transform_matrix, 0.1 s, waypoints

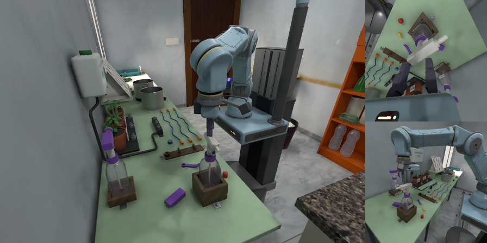R 507 457 269, -1 0 -100, 56 83 0, 34. Camera 715 845 523, -28 -85 -45, -94 33 -4
matrix: -0.830 0.557 -0.012 0.507 0.557 0.830 0.004 0.457 0.012 -0.004 -1.000 0.269; gripper: 0.034

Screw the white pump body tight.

matrix: -0.996 -0.092 -0.011 0.499 -0.092 0.996 -0.004 0.460 0.011 -0.003 -1.000 0.268
